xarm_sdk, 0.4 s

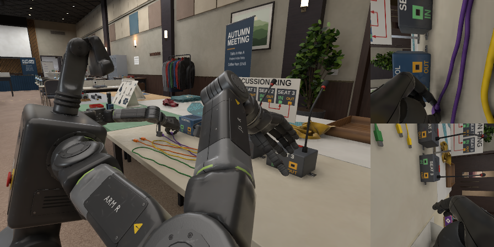R 469 -437 166, 31 -60 -74, 89 46 0, 96, tips 15 -12 123, 21 106 124, 4 106 125, -13 107 122, -28 104 102. L 667 328 13, 35 62 -70, -90 43 -7, 4, tips 13 -31 124, 16 -57 126, 7 -43 74, -10 -40 66, -22 -39 60. Base. Camera 15 -660 365, 58 77 -24, 80 -60 0
right.set_servo_cartesian([468.9, -437.5, 165.8, 179.9, 42.1, 117.1])
right.set_gripper_position(850)
right.move_thumb(15.0, -12.0, 123.1)
right.move_index(21.1, 105.6, 124.2)
right.move_middle(4.0, 106.2, 125.3)
right.move_ring(-12.5, 106.7, 121.6)
right.move_little(-28.2, 104.4, 102.2)
left.set_servo_cartesian([667.0, 327.8, 12.5, -174.6, 45.0, -111.7])
left.set_gripper_position(37)
left.move_thumb(12.8, -31.0, 124.5)
left.move_index(15.8, -57.3, 125.9)
left.move_middle(6.6, -43.2, 74.2)
left.move_ring(-10.1, -40.0, 65.8)
left.move_little(-21.6, -38.9, 59.6)
base.move(0.0, 0.0, 0.0)

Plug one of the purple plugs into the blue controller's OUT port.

right.set_servo_cartesian([468.9, -437.5, 165.8, 179.9, 42.1, 117.0])
right.move_thumb(14.9, -11.9, 123.1)
left.set_servo_cartesian([666.9, 327.5, 29.4, -174.6, 44.9, -111.7])
left.set_gripper_position(0)
left.move_thumb(16.8, -52.0, 117.5)
left.move_index(19.2, -35.8, 116.7)
left.move_middle(6.6, -43.2, 68.9)
left.move_ring(-10.1, -39.9, 60.6)
left.move_little(-20.1, -39.9, 54.4)
